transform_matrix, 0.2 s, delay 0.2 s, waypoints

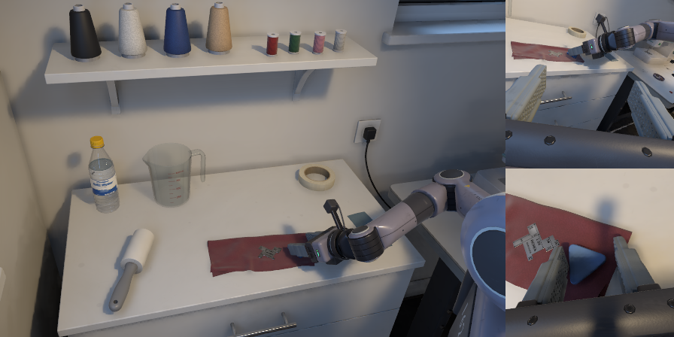R 488 -297 22, 74 -28 -61, -35 -94 1, 54. L 380 122 158, 19 -98 -7, -97 -20 13, 94. Camera 247 466 772, 38 -74 -56, -87 -49 5
right matrix: 0.575 -0.347 0.741 0.488 -0.206 -0.938 -0.279 -0.297 0.792 0.008 -0.610 0.022; gripper: 0.054
left matrix: 0.141 -0.971 0.193 0.380 -0.043 -0.201 -0.979 0.122 0.989 0.130 -0.070 0.158; gripper: 0.094

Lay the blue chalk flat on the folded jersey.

right matrix: 0.718 -0.346 0.603 0.465 -0.264 -0.938 -0.224 -0.298 0.644 0.002 -0.765 0.072; gripper: 0.080
